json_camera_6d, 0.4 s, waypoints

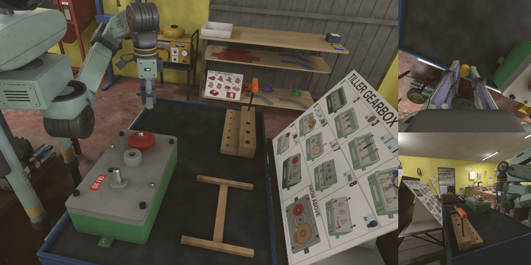R -160 -102 763, -5 81 59, 26 58 -77, 22. Base. Camera 480, 6 -81 -58
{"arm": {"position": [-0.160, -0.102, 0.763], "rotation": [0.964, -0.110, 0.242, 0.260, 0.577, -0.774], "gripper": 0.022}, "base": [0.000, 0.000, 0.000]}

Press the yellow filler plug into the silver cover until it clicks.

{"arm": {"position": [-0.171, -0.072, 0.666], "rotation": [0.964, -0.107, 0.245, 0.261, 0.575, -0.775], "gripper": 0.000}, "base": [0.000, 0.000, 0.000]}
